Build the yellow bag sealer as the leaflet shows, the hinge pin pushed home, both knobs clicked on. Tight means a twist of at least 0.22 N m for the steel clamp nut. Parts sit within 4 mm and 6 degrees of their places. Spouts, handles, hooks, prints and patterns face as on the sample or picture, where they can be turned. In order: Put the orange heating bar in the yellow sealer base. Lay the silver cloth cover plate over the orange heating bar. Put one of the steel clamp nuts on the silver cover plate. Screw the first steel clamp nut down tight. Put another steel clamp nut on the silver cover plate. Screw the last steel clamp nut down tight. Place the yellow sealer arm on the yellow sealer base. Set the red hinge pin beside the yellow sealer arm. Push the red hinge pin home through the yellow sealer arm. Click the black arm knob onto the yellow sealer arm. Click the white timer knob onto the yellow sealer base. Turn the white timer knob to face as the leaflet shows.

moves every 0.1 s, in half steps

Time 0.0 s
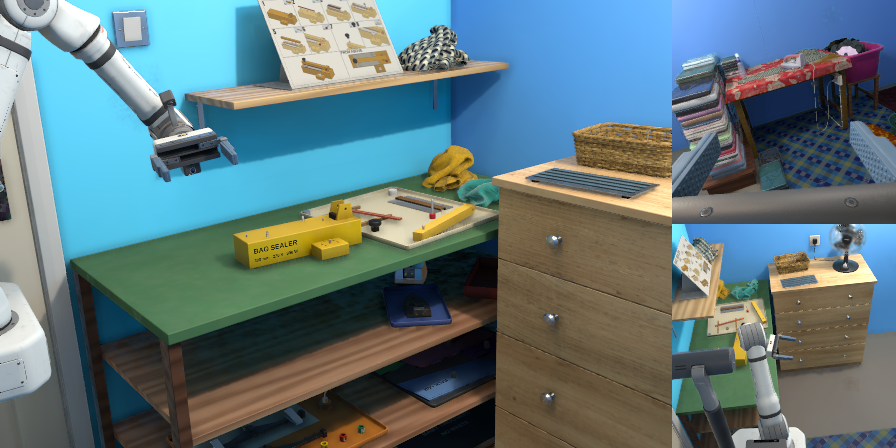C518 R436576569540514409408512462110e368503572

R501502498
B500500497
B500500490
B500500479
R501502496 B500500465
B500500452
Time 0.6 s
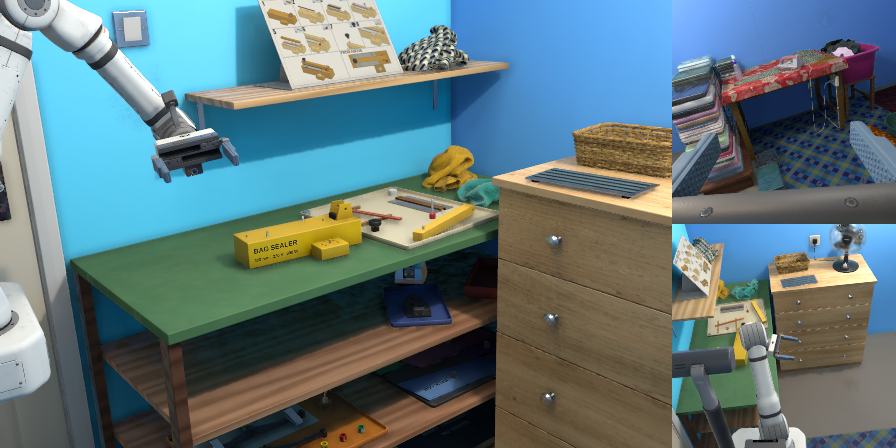C518 R437576566537514408407512465110e370503570

R504502495 B500499440
B499499428
B499498417
R501502496 B500497407
B500496398
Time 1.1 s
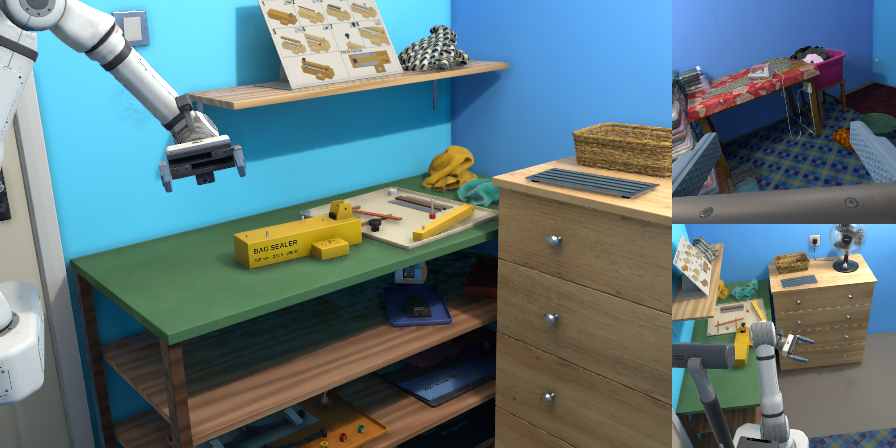C518 R441576548522514403403512479110e376503562

B500496389
B492499379
B491497376
R494498495 B499488395
B499489391
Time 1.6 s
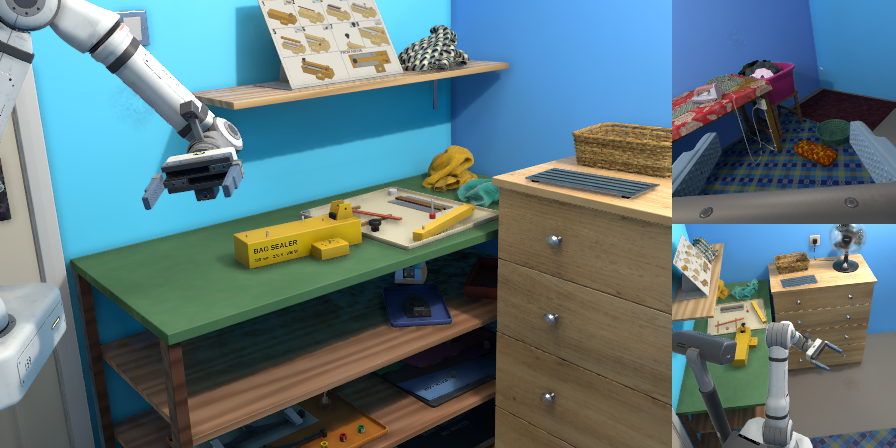C518 R441575511492515401401513510110e385503548

B494492378
B508488378
B517484407
B501493429
R497494540 B502492428
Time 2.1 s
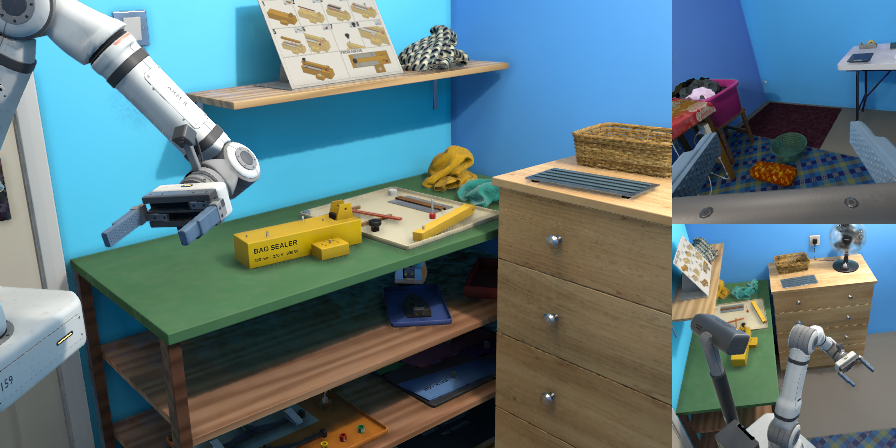C518 R431577479460513409410511541110e386504529

B507487439
B498490446
B496489446
B499485464
B498485475
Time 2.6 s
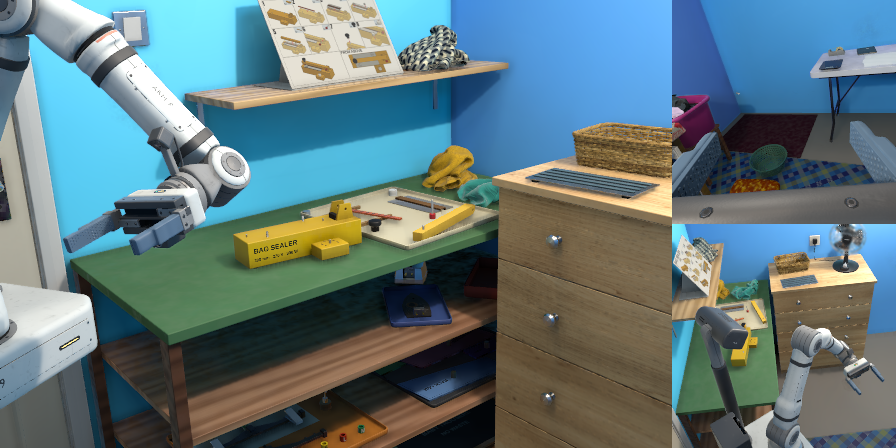C518 R422576465449514415416512553110e386503521

hold
R497496508 B502484489
R501502496 B507483496
R508506493 B511484502
B514485510
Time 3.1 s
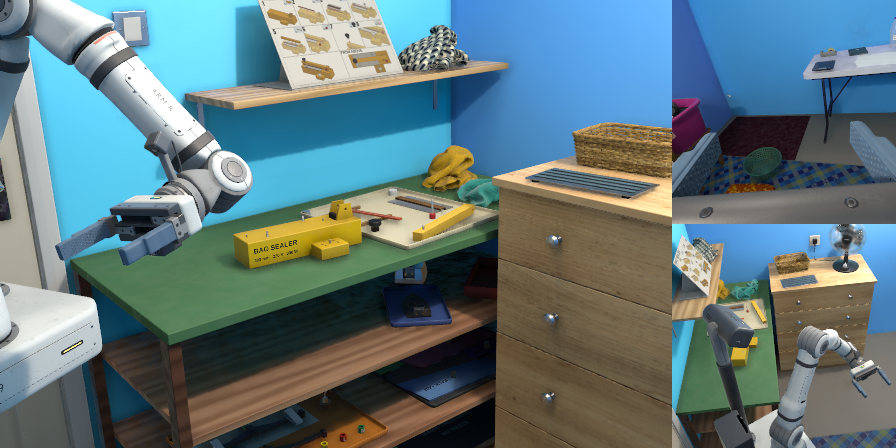C518 R422576457444514418419512557110e389503516

B520485518
B525486522
B529486526
B533487530
B538488535
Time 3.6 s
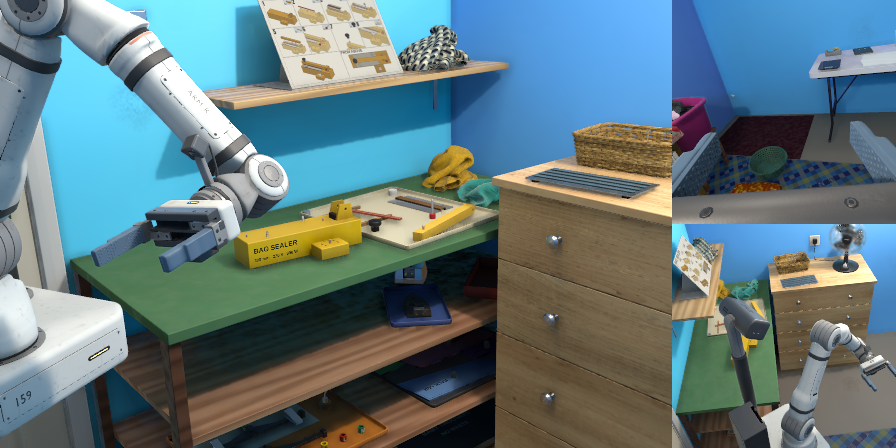C518 R436576451444514418419512557110e402503510

R502504497 B542489540
B545491546
B547493551
B550494553
B551497553
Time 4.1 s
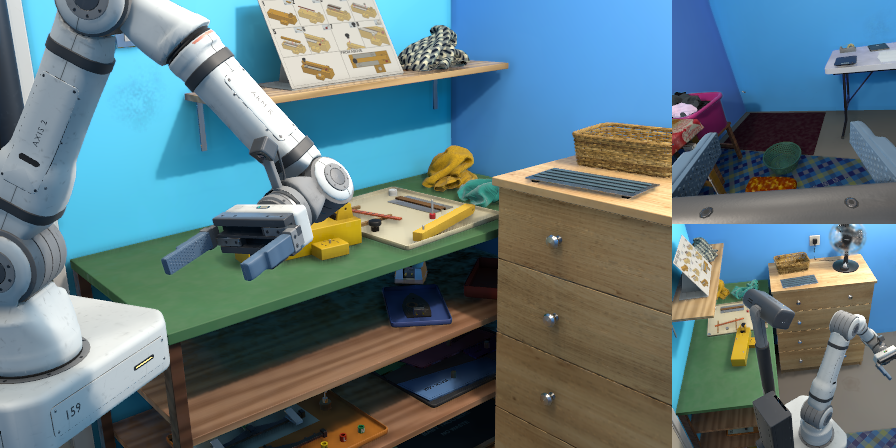C518 R459576442447514417417512555110e425503500

B554499552
R523514492 B554500551
B554500550
B556503550
B558505547
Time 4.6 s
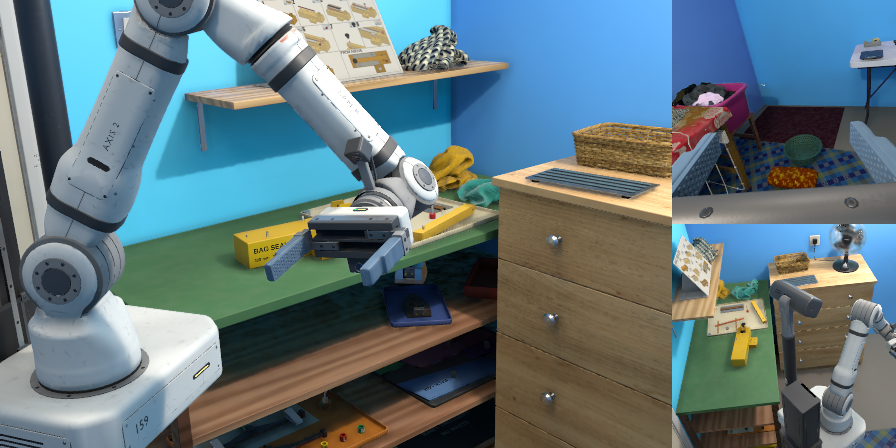C518 R491576437453514413413511548110e452503493

B556507540
B556509534
B556511529
B553512521
B544511512
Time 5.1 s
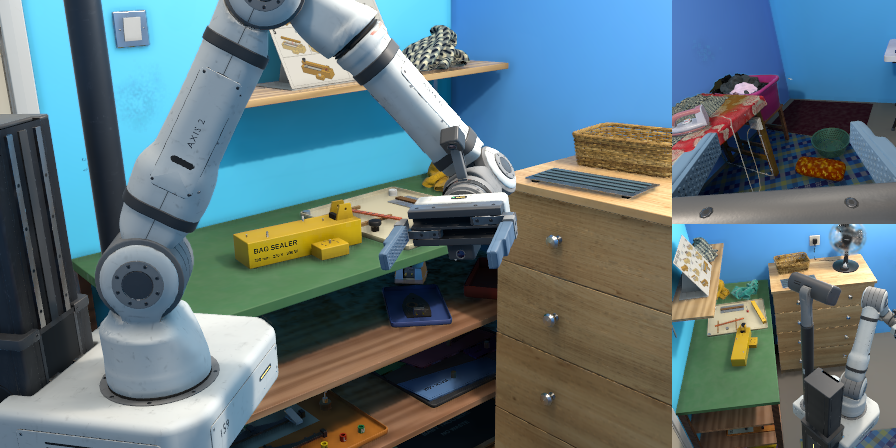C518 R525576440463514408408511539110e479503490

R493500490 B541512504
R493498502 B538513496
B533513493
B530513493
B526513491
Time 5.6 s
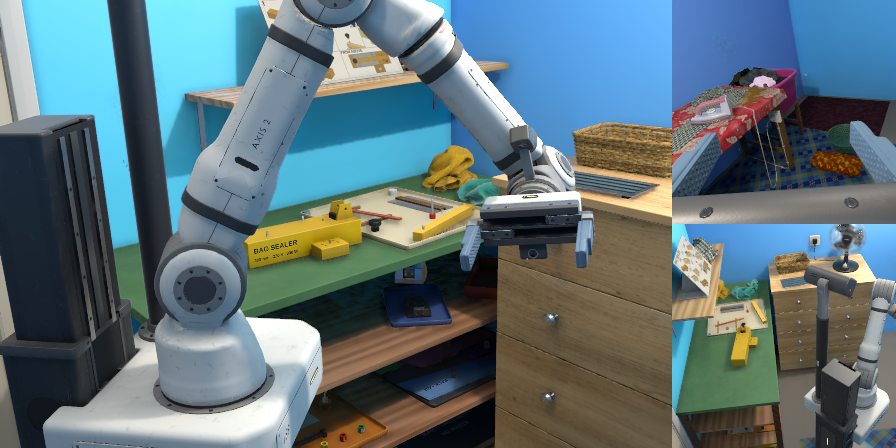C518 R545576438468514406407512534110e497503487

B522514490
B518514489
B513514487
hold
B504514487
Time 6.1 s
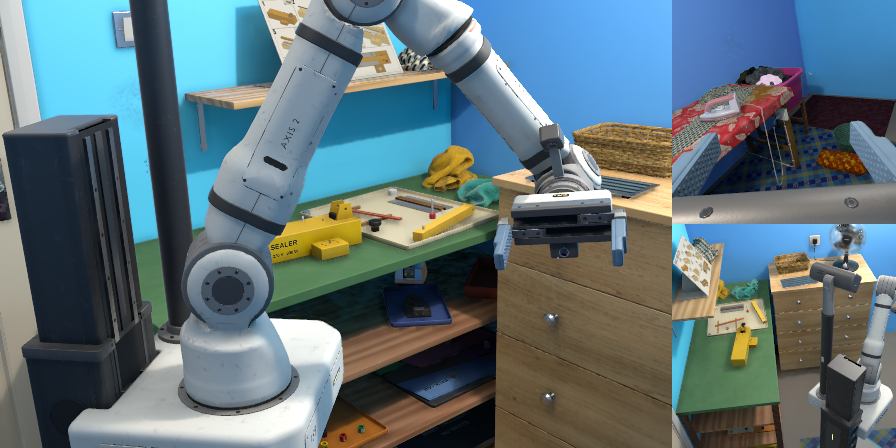C518 R552576438468514406407512534110e504503486

B505514496
B508513504
B512513513
B517514520
B521514524
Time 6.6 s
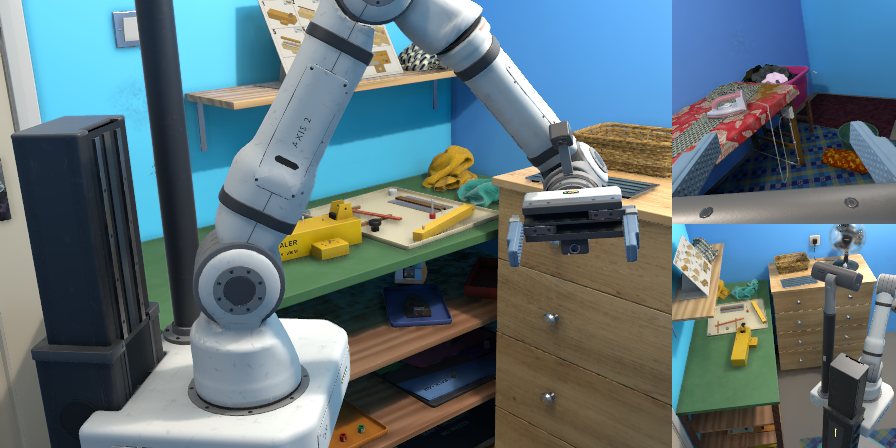C518 R558576441472514405405512530110e509503488

R503504502 B525514528
B529514533
B533515538
B536515545
B539516552
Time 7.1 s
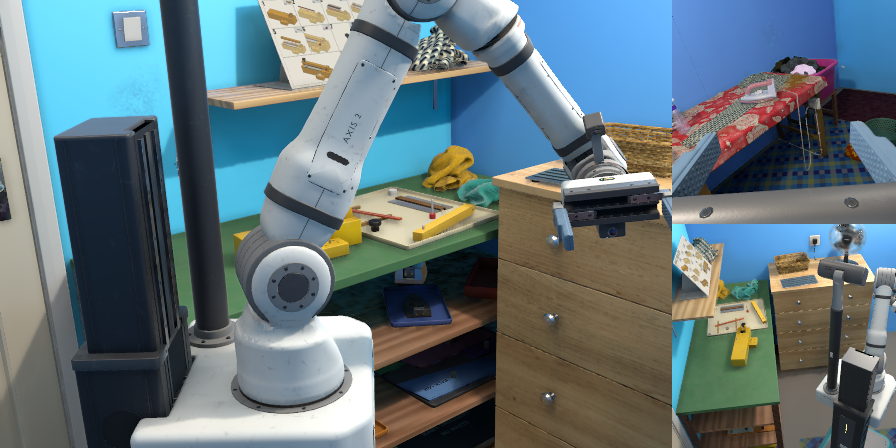C518 R579576455485514402402512516110e523503495

B542517557
R500502503 B545517563
B547518568
B550520572
B552521575
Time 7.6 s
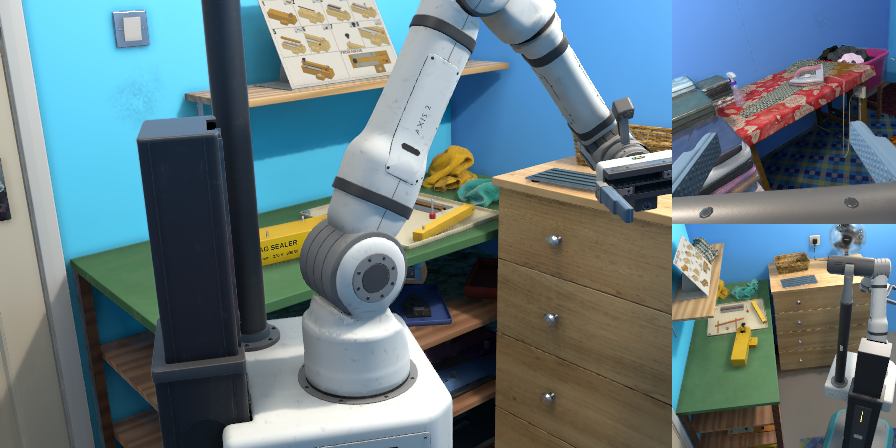C518 R605576483507514401401512494110e542503509

B553522578
B554523581
B557526580
B556527582
B556527585
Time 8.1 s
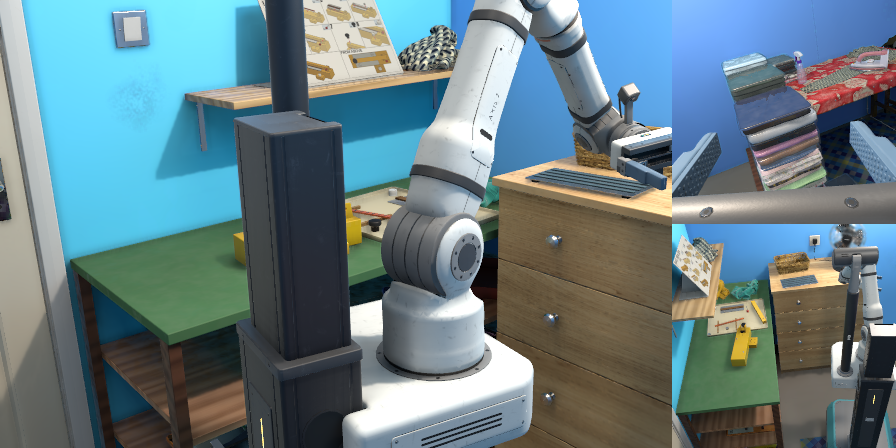C518 R630577526534514407406511467110e561503532

B555528587
B557532582
B557537569
B553534572
B552537573
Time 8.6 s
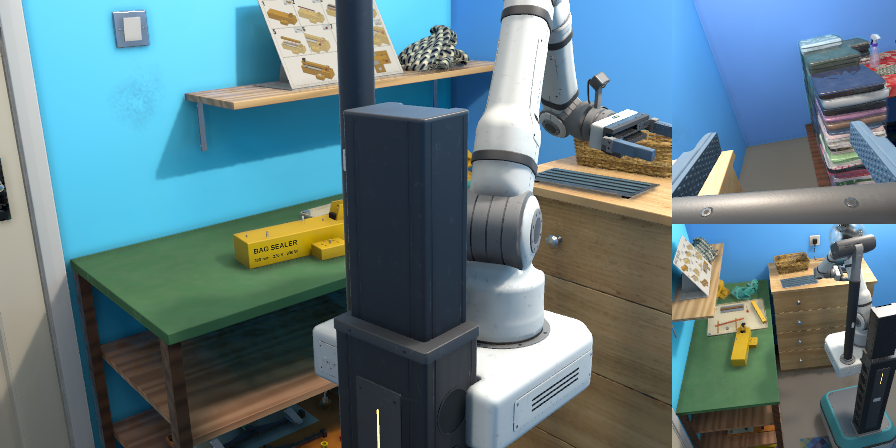C518 R640577576562514423422511439110e572502559

B553542565
B550541571
B549543575
B549548565
R497504508 B546550566
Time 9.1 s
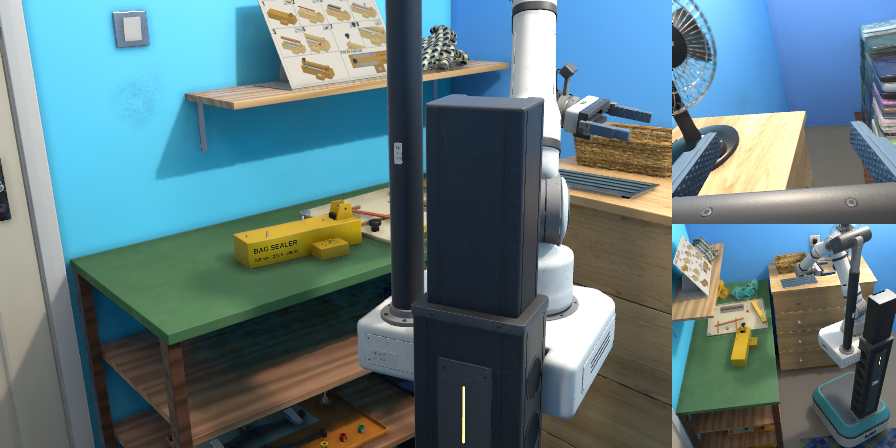C518 R641576618579514440438512422110e579502586

B545552567
B543553563
B540557549
B538561535
B536558534
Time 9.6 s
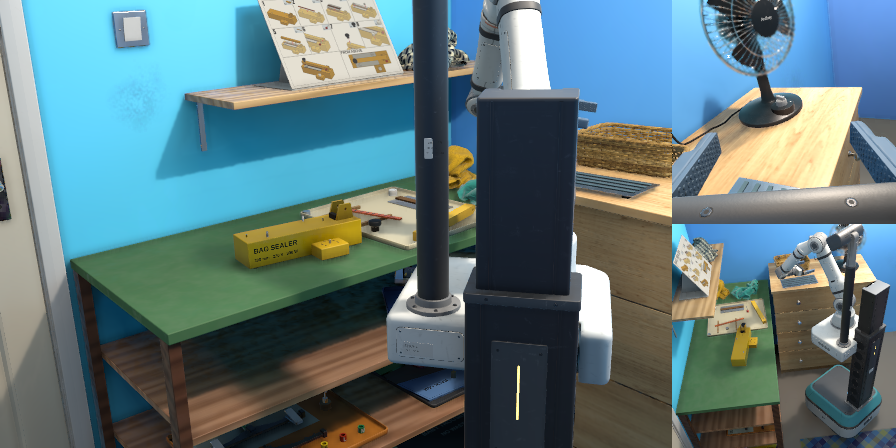C518 R629577654590514459458511410110e577503610

B534559533
B530561525
B524561522
B520561516
B516563507
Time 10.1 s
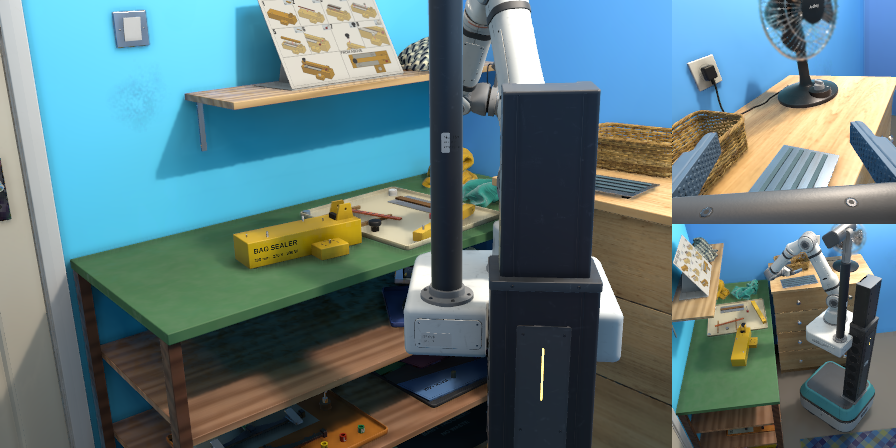C518 R621576673595514471469512406110e574503624

B511563501
R501500498 B506563495
hold
hold
hold
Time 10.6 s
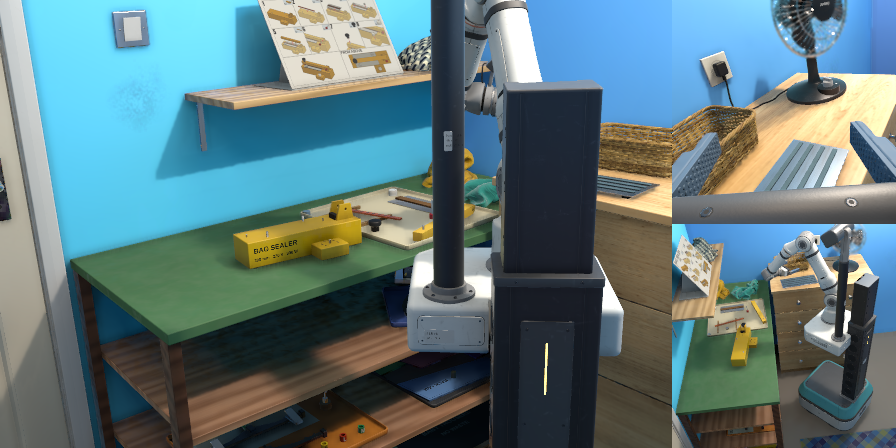C518 R620577678595514473471512405110e574503627

hold
hold
hold
hold
hold
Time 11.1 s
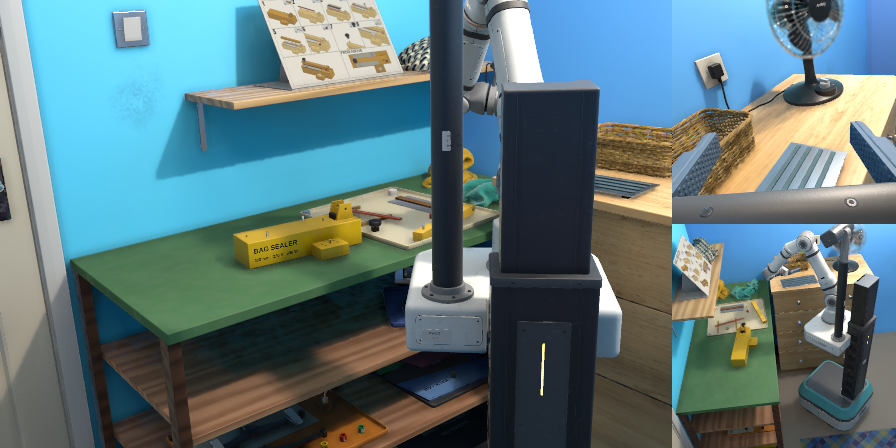C518 R621577676595514471470512405110e575503627

R499500502 B500500500
R494502505498494506500
R484504515498486513500
R471504526495474524500
R456508542492462534500
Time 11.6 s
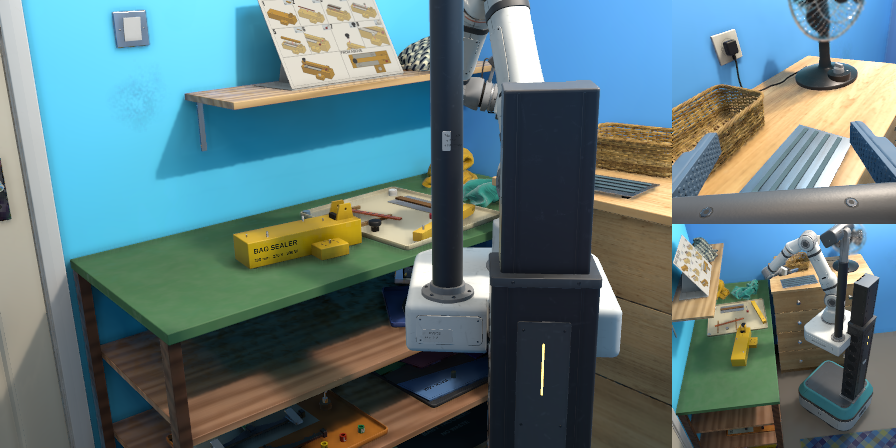C518 R618577680595523481479507403110e574501623

R441510553487448540500
R430512560486438542500
R425512564486434539500
R422510564484432535500
R421508566483432530500
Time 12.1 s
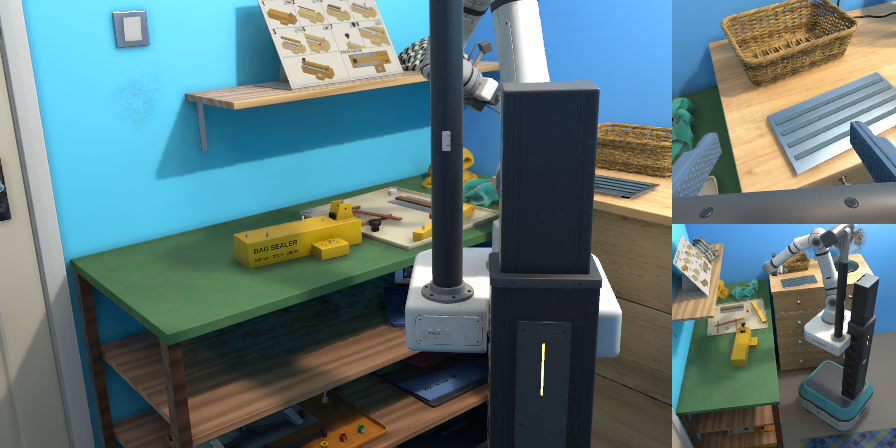C518 R597580698577558529538495408110e574495607

R421506563487432525500
R419506562490430520500
R418506561494430515500
R419506559494430511500
R422504559497432508500
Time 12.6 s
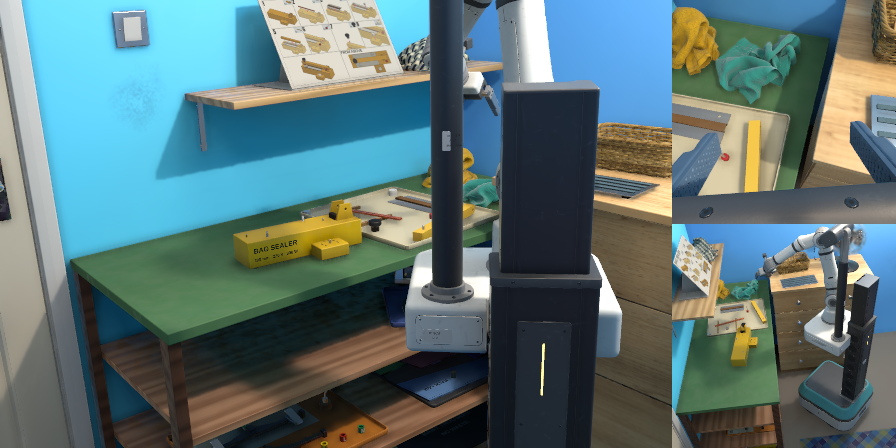C518 R576582714538570561586498449110e575494601

R429502552501440506500
R439500545502448504500
R457500531503462502500
R474500518502478501500
R488500509502490501500
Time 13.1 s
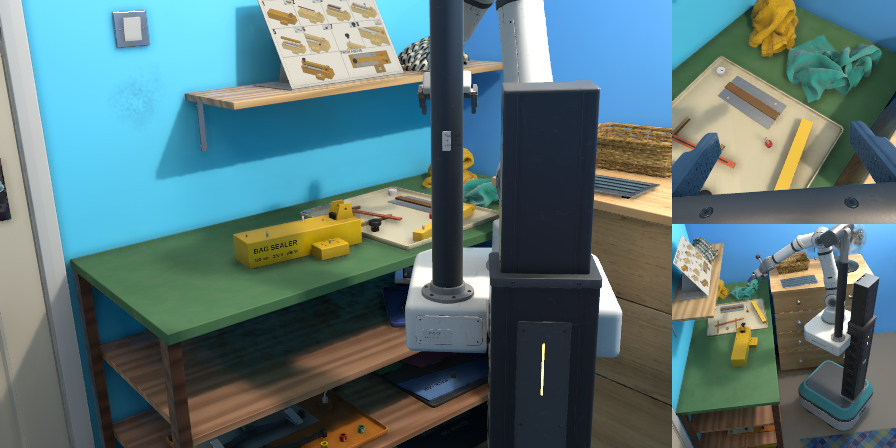C518 R564582723513569571598500482110e576494602

hold
R500502500500500500500
R501500498
hold
hold
R500508500e500508500
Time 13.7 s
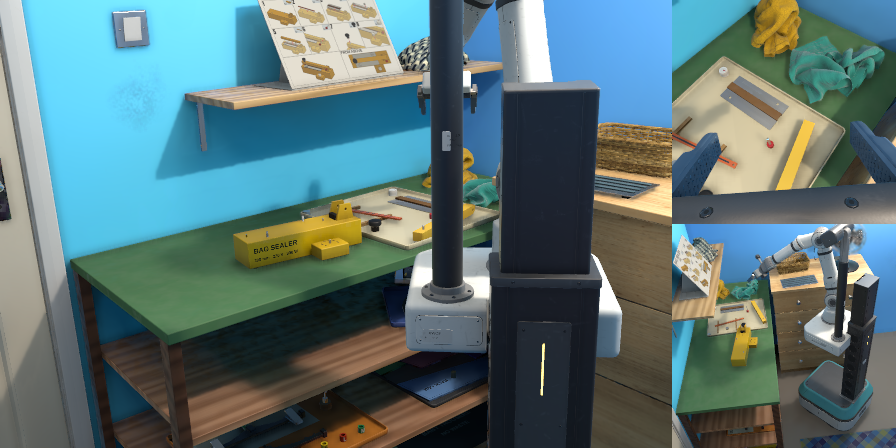C518 R564582723513569571598500482110e576494603

R500522500e500522500
R500538500e500536500
R500548500e499544504
R500554500e498544506
R500548500e499542504
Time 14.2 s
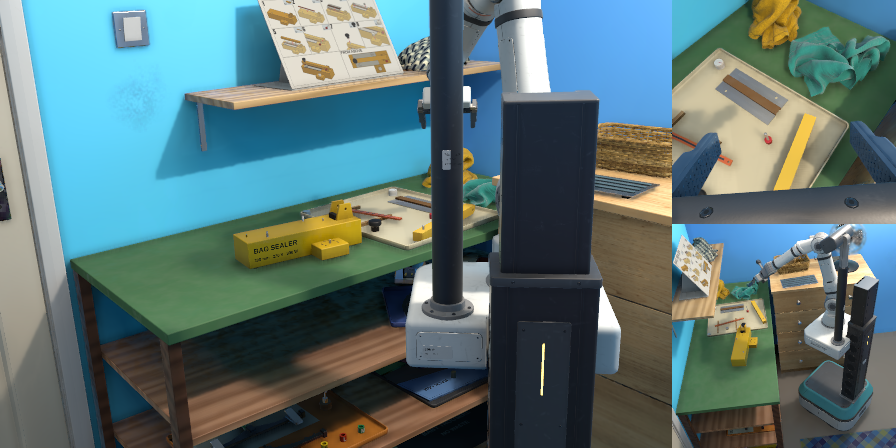C518 R564592723513569571598500482110e575503604

R500540500e500540500
R500536500e500540497
R500538500e501542498
R500542500e500542500
R501540498e500542500
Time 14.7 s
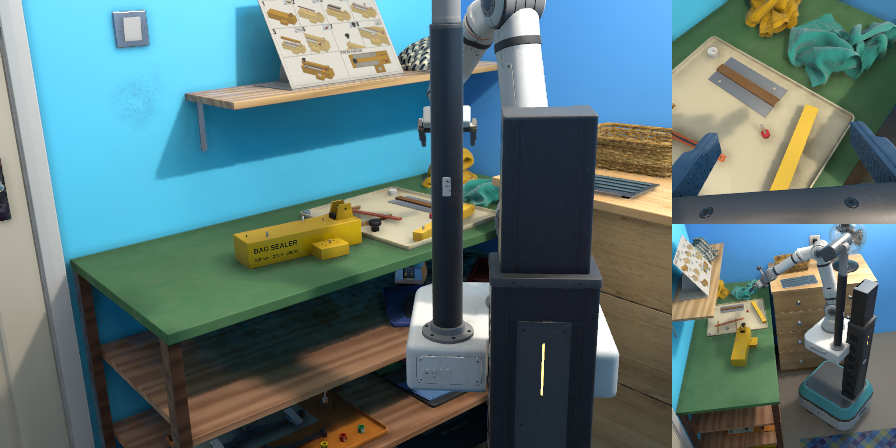C518 R564603723513569571598500482110e575514604

R501538498e500540497
R500528500e502540494
R500514500e502526494
hold
hold
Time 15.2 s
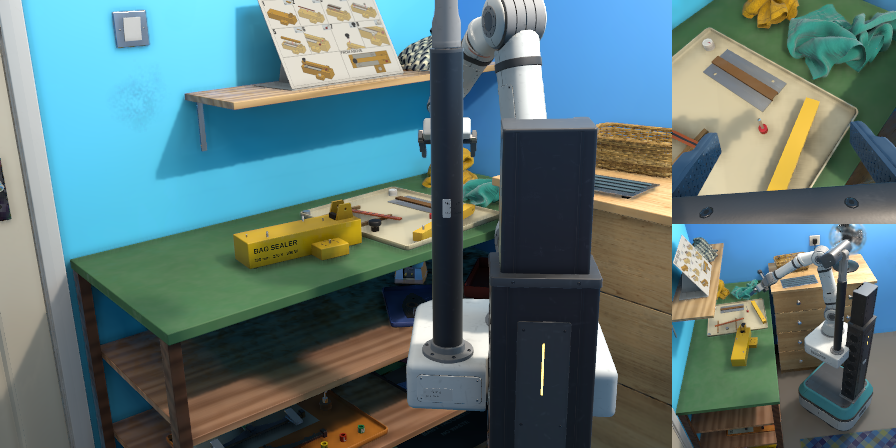C518 R564609723513569571598500482110e576522602

hold
hold
R491506506501496498460
R480510513503490500460
R461520526503480500460
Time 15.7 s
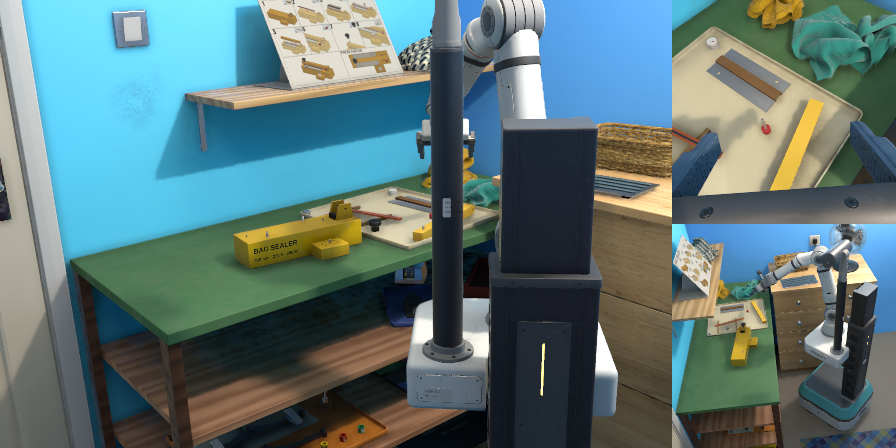C518 R562610724512569572599500484110e575522604

R445528537504470498500
R427538548506462499460
R417542555504456501460
R411544556502454504460
R410544555500454503460
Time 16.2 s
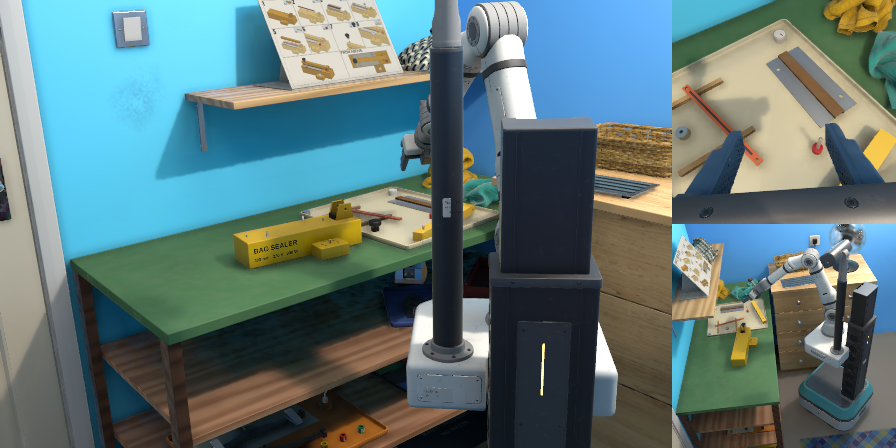C518 R543620737485566574598500520065e571528620

R410542555499452502466
R410542555496452502500
R412544555494452501500
R412546552496452499500
R417546548495454496500
